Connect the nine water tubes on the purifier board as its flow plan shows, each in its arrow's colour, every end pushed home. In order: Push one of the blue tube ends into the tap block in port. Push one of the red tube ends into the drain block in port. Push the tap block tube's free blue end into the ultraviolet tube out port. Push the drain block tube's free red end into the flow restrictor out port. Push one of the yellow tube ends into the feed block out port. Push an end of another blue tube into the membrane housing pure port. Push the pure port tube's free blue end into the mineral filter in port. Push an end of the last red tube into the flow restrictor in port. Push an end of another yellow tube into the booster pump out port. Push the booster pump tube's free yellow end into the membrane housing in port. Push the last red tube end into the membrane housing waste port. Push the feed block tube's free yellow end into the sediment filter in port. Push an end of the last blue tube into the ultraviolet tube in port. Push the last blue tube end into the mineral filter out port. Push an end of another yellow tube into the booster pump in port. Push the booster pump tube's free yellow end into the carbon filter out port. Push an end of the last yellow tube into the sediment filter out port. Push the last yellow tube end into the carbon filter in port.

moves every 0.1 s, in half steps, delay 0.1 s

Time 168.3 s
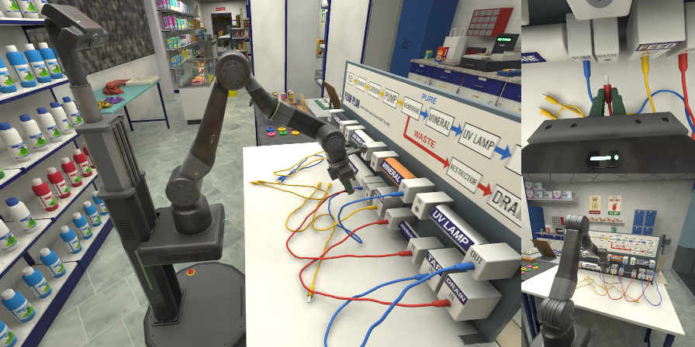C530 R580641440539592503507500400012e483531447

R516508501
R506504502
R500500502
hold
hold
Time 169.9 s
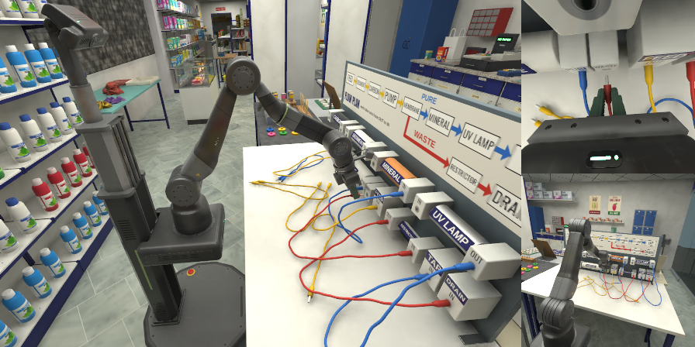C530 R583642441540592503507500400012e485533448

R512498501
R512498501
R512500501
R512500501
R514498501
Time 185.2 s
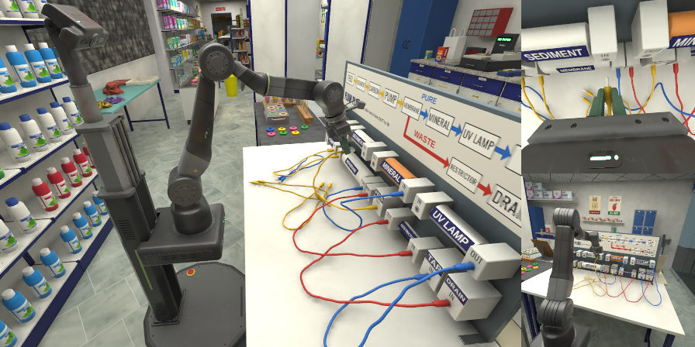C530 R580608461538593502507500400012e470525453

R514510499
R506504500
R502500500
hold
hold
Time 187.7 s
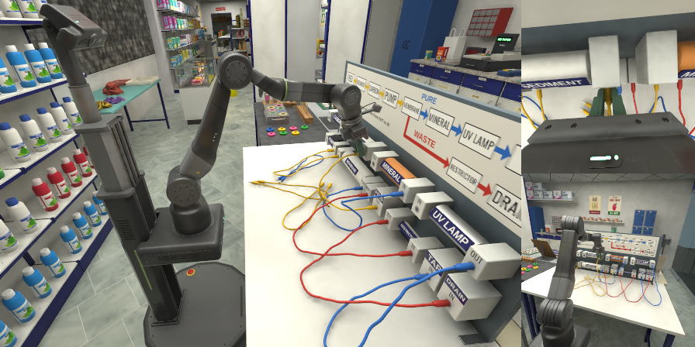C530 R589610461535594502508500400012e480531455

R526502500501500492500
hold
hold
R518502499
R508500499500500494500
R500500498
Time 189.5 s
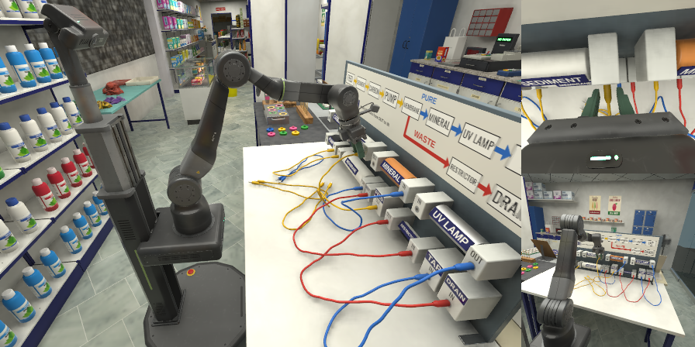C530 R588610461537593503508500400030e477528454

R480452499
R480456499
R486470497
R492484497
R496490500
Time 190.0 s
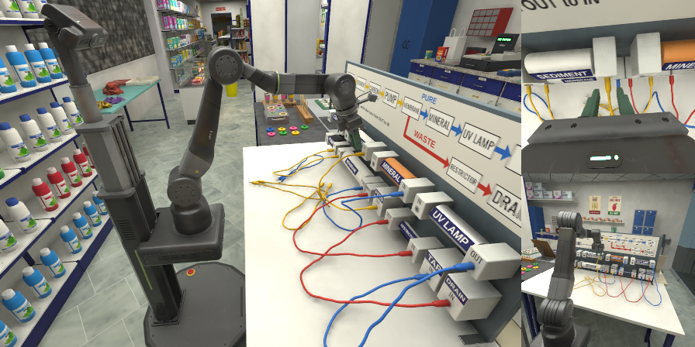C530 R584600460537593503508500400030e472526453

hold
hold
hold
R478504502500508502500
R451510509500516502500
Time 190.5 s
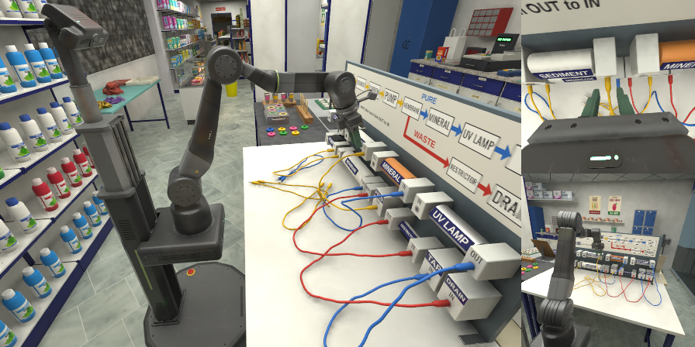C530 R584599460537593502507500400030e470525453

R423514517500524502500
R402520521502534504503
R390526527502546504500
R388532532502554506500
R399534535502556506500
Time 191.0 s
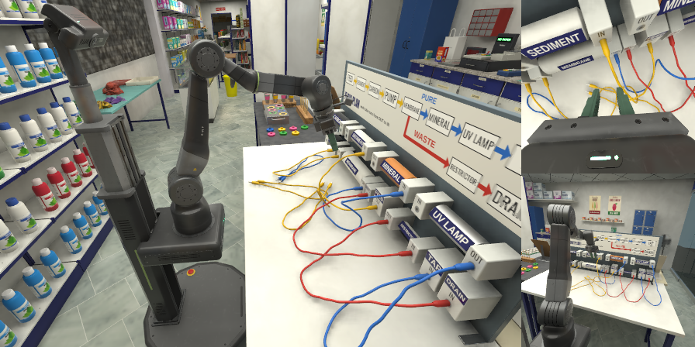C530 R556606467532594490469500405033e453519454

R417534536502560506500
R439532538504562506500
R457532539504560504500
R471532538504560504500
R481530539506562504500
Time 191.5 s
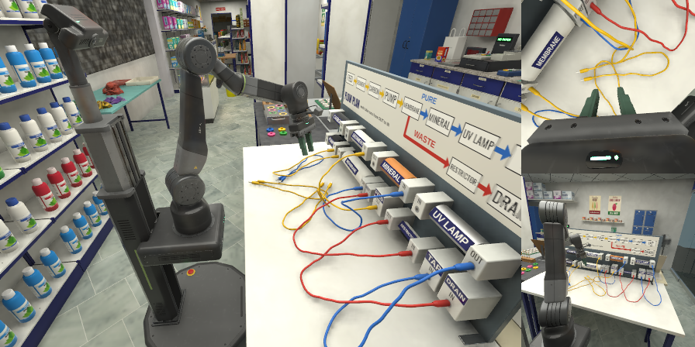C530 R541615477520595478426500432033e453520460

R487530541506562502500
R487530541506560502500
R485530541506560502500
R483530541506560500500
R475530542506560498500
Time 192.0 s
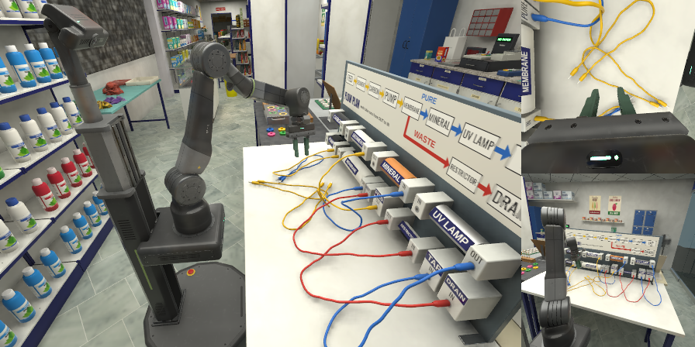C530 R537623489503597476401500485033e462525469

R465530544506558498500
R455532545506556498500
R447536544506556498500
R441542536506552498500
R446544524506544498500
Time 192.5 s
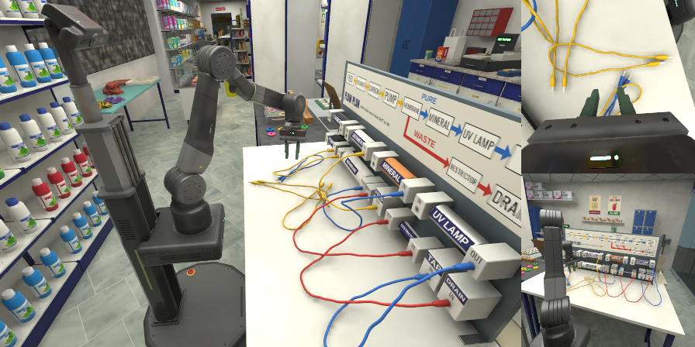C530 R525635502492598483410501543033e462526474

R461538507504526498500
R478530493
R491518489
R496508494
hold
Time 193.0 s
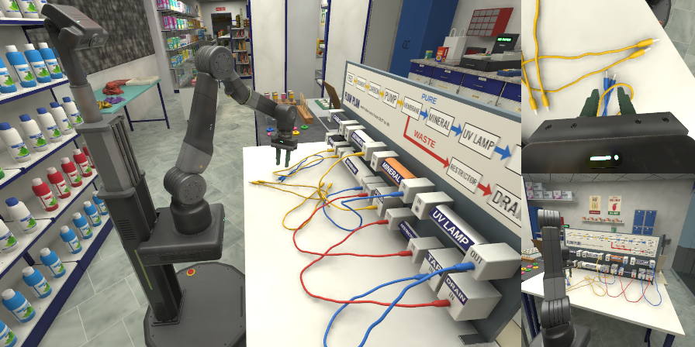C530 R519642502491598485415501553033e461526475

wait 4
R500500496
hold
R500498498
hold
hold
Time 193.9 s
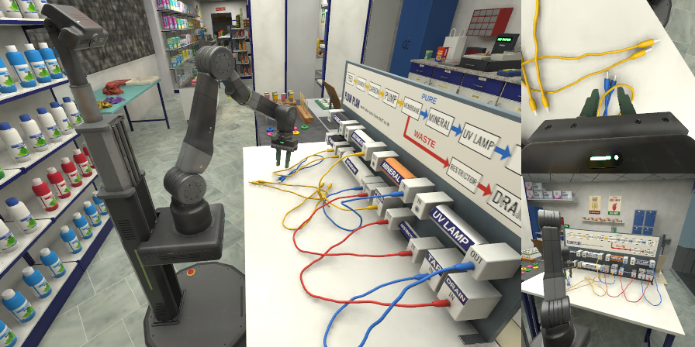C530 R519642502491598485415500553033e462526475

R495512490494502504491
R491528479487504509500
R490544469483506513500
R490552465481508513500
R492548473485506509500
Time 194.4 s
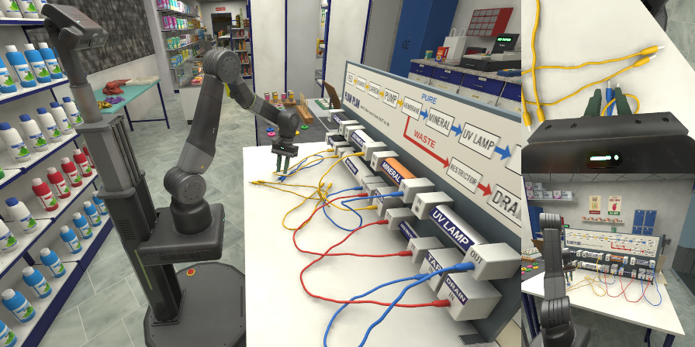C530 R517651496482595474417500556024e469531480

R495538486492502505500
R496528494
R498522498
R498510498
R496502500
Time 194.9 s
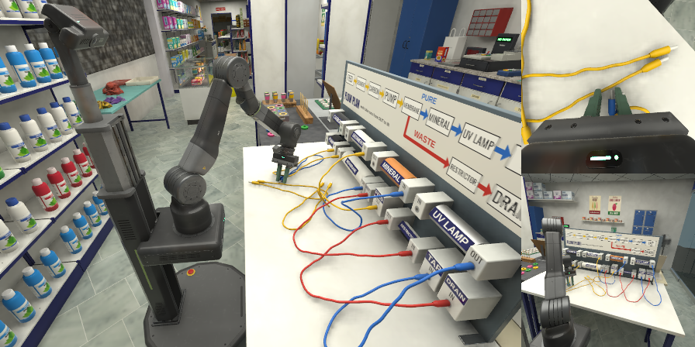C530 R517659495479593471418500557024e473535484

R490498505
R481498511
R485498507
hold
R506498494
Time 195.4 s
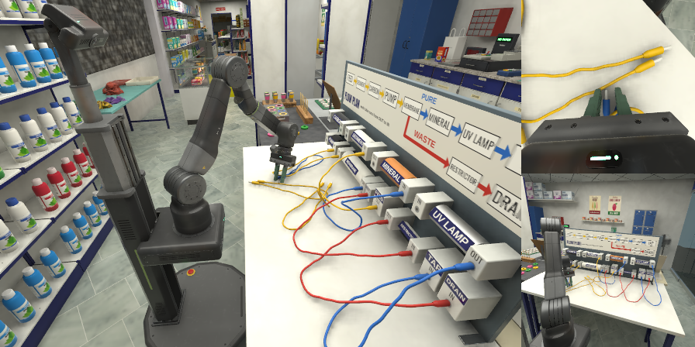C530 R514659496480593471418500557024e472535485

R515498493
R518500501
R515500513
R513500519
R513500519
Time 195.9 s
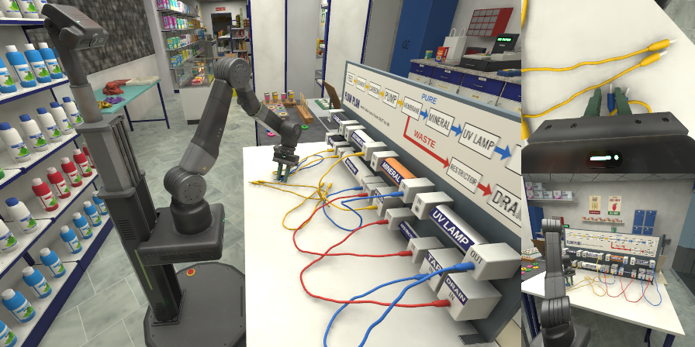C530 R519659499479593471418500557024e474537486

R507502515
R501504510
R500502504
hold
hold
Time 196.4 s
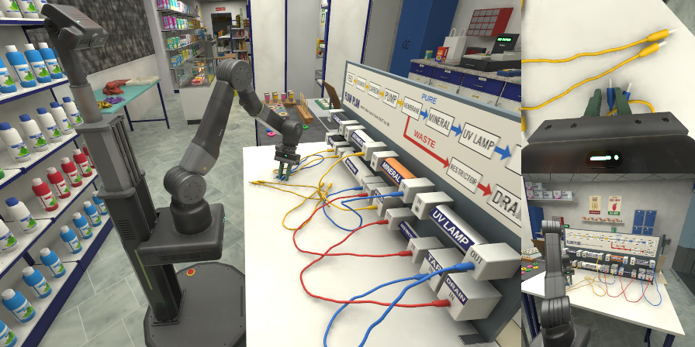C530 R520659501479593470418500557024e475538488

R500500500500500500476
hold
hold
hold
hold
hold
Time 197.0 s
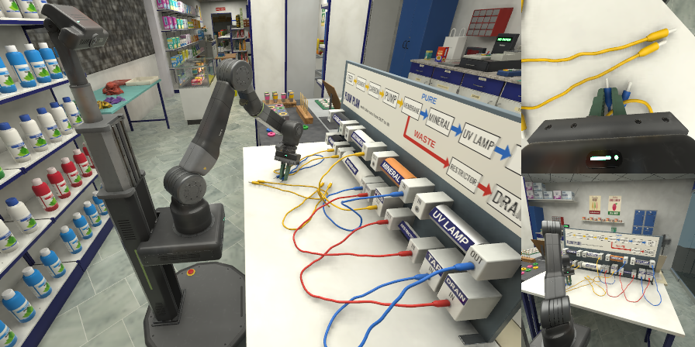C530 R520659501479593470418500557012e475538488

hold
hold
R498500498500500498510
R498500498500500498509
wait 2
R500500502
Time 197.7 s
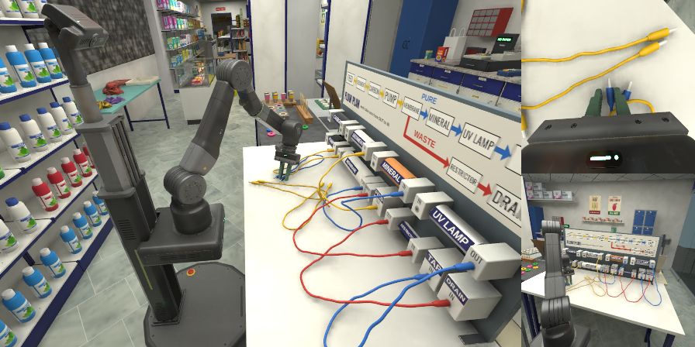C530 R520659501480593470418501557021e475538488

R504500506
R504500506
R502500504
hold
hold
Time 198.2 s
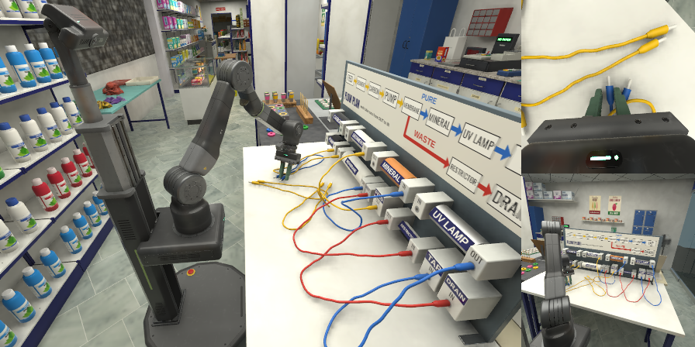C530 R521659502480593470418501557021e475539488

R500500498502500500479
hold
hold
hold
hold
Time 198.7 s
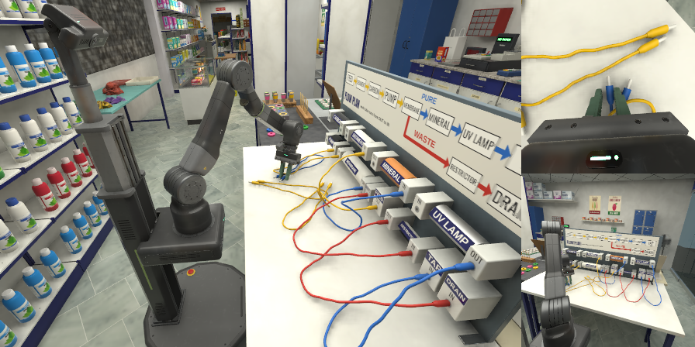C530 R521659502480593471418500557012e476539488

hold
hold
hold
R498478496
R499456488500494500500
R502444464500476500500
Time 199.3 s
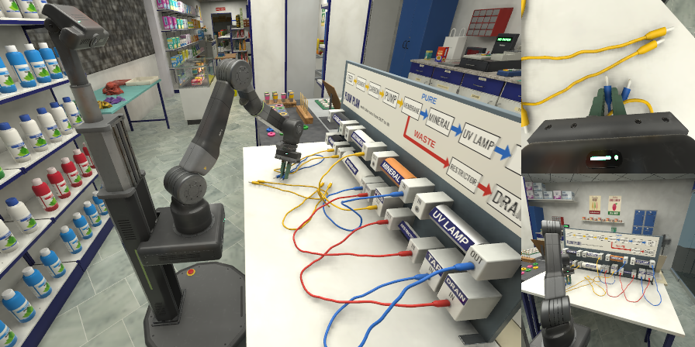C530 R521653501481593470415500553012e473536486

R506444436500460500500
R512442419500450500500
R514438415498448500500
R520428419498454500500
R525414426500462500500
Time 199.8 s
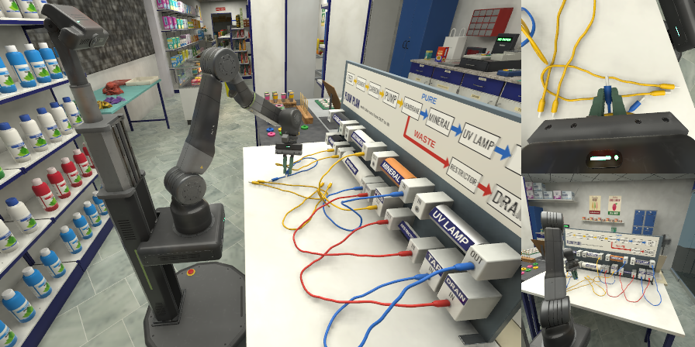C530 R525635479495593465401500512012e463526471

R528404436500474500500
R530400444498482500500
R532398448498486500500
R532396450500486500500
R530396450500486500500
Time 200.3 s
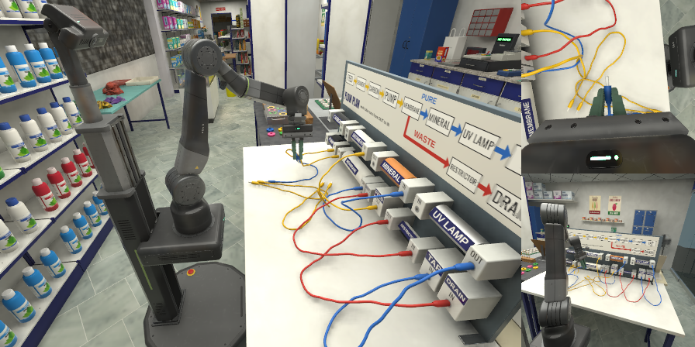C530 R534607464502594465400500494012e453520458

R530398448498486498500
R530404442498484498500
R531410432500480500500
R530426416500476500500
R529444404500472500500
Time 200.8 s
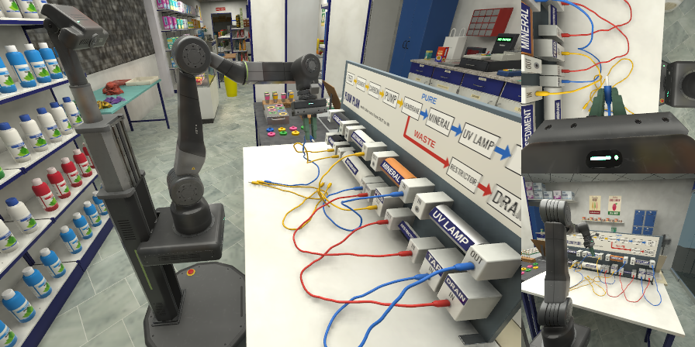C530 R542585448508594465402500478012e448518450

R523464393498466500500
R522480387498462500500
R518490385500462500500
R518494385500462500500
R518496385498462498500
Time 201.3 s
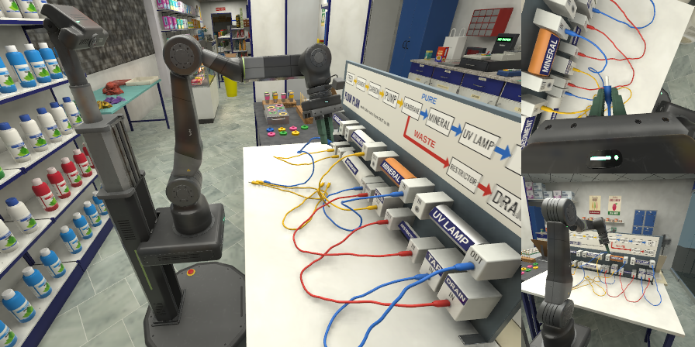C530 R548579417519594470416500446012e446517443

R518496387498462498500
R518496387500462500500
R522500389500460500500
R537520406498456500500
R553542429496450498500
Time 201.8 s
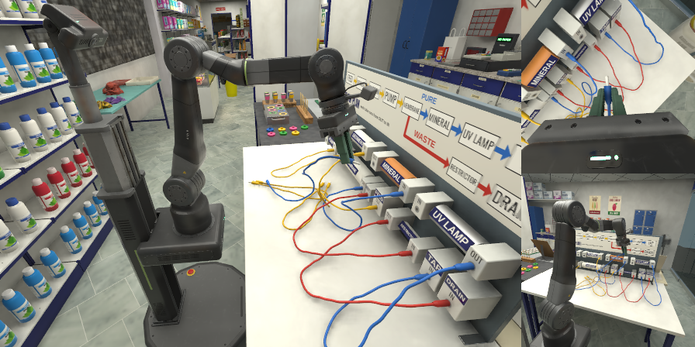C530 R557582385530593481446500416012e454519435

R565562456496444496500
R570572477498440496500
R573576487498438496500
R573576489498442496500
R569566493500456496500
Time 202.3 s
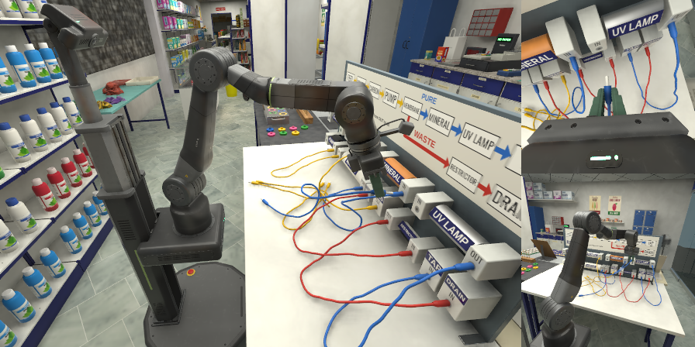C530 R575600379539592497494500400012e473527425

R562554498500472496500
R546534501
R530518502
R514508503500500500500
R506504502
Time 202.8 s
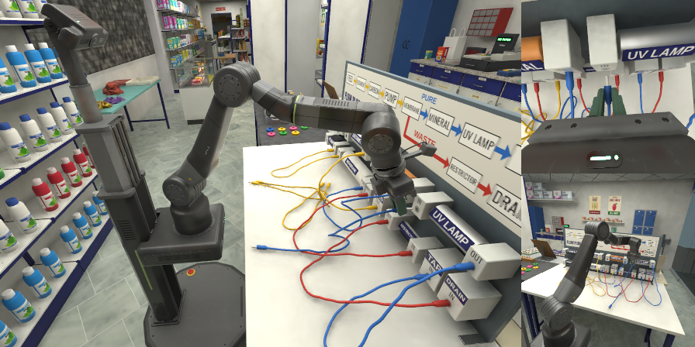C530 R587610378540592503506500400012e484534421

hold
hold
hold
hold
R498498504
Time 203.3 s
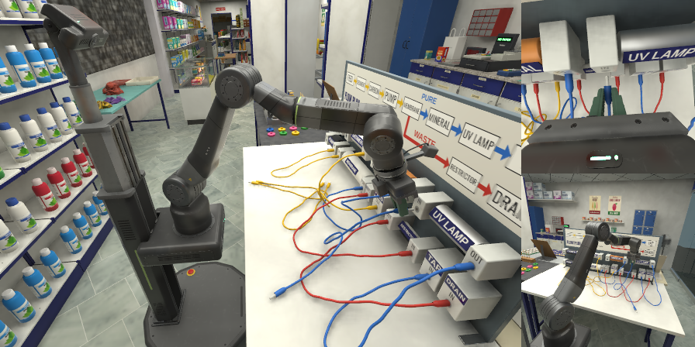C530 R587610378540592503506500400012e485535421

R498496506
hold
R496498502
hold
hold
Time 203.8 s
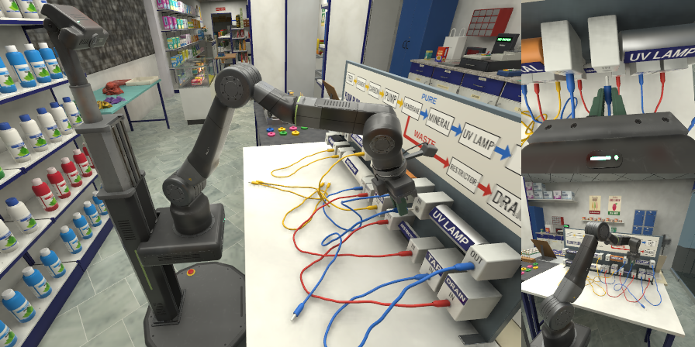C530 R587610378540592503506500400012e485534422

R504498502500498502500
R510498501
R514500501500498502500
R512500501
R512498503498500502500
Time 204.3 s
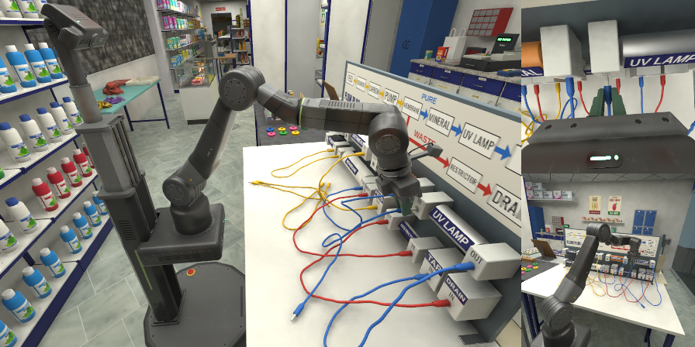C530 R590610378538592503508500400012e488537421

R512496503
R514498503500500502500
R516500503
R520500503500500496500
R520502503
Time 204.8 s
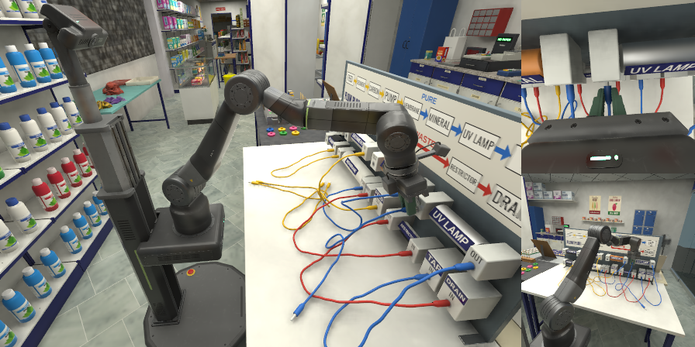C530 R593610378537593503508500400012e491539420

R524502506500500494500
R528502506
R532502506501500492500
R536504506
hold
